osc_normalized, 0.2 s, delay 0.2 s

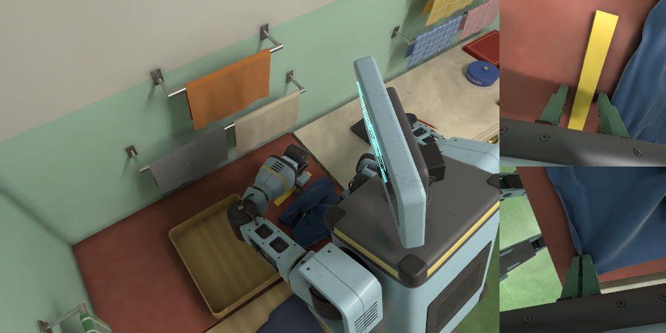R 228 -103 25, 0 0 -100, 100 -10 -1, 3. L 458 -24 15, -1 0 -100, -99 -12 1, 43. Base. Camera -16 511 1220, 45 -32 -83, -61 -79 -3

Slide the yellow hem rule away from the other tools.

[0.000, 0.000, 0.000, 0.000, 0.000, 0.000, 0.90, 0.000, 0.000, 0.000, 0.000, 0.000, 0.014, 0.70, 0.000, 0.000, 0.000]
